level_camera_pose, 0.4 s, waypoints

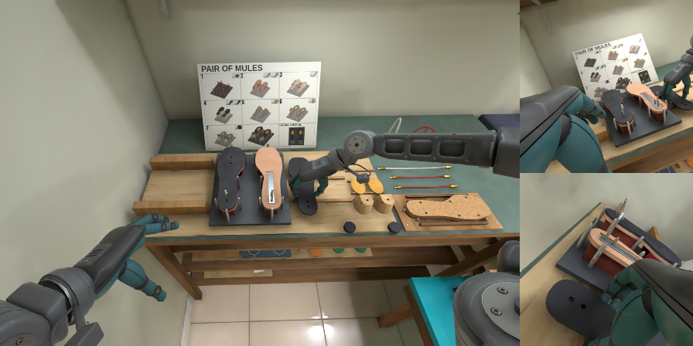R 146 604 424, -3 100 -1, -100 -3 5, 48, tips 15 15 124, 23 79 125, 6 78 125, -10 40 61. L -166 416 151, 37 91 18, 2 18 -98, 96, tips 15 12 123, 21 -106 124, 4 -106 125, -13 -107 122. Head -46 50. Camera 1523, 0 77 64, 100 0 0
R536651356497600499400497505048t500500500i500500500m500500500r500500500 L459604288537591518502518402096t500500500i500500500m500500500r500500500 E500500

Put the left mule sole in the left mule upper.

R532634356497600500400497505034t504547483i498475494m500476492r500501496 E501500
